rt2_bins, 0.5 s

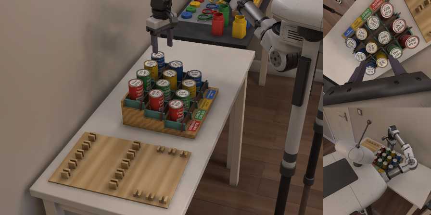R 631 230 257, 0 0 -100, 16 99 0, 64. Base. Camera -316 1442 1056, 51 -64 -57, -80 -60 -3

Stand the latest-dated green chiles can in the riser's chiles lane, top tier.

0 127 126 128 128 127 130 107 128 128 128
